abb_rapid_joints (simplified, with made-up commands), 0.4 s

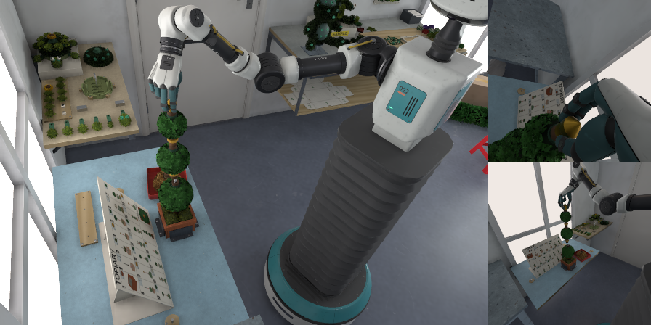R joints 71 32 58 49 -106 -44, 594 -434 594, 4 3 -100, 77 64 5, 17, tips 15 29 124, 24 60 126, 6 62 125, -10 43 56, -22 42 51. Torso joints 455. Base. Camera 1036 241 1197, -53 -46 -71, -73 68 11
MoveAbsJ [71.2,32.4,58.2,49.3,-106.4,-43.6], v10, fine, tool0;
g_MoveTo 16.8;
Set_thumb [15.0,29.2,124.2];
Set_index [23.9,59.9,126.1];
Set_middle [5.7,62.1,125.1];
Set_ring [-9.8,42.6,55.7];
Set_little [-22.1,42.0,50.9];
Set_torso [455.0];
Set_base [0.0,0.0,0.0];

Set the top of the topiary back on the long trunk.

MoveAbsJ [69.9,33.4,58.5,50.5,-106.0,-44.3], v30, fine, tool0;
g_MoveTo 2.4;
Set_thumb [17.9,53.5,115.4];
Set_index [21.2,45.5,120.9];
Set_middle [5.5,51.2,120.1];
Set_ring [-9.9,42.4,55.7];
Set_little [-21.8,42.0,51.0];
Set_base [0.0,-0.1,0.0];
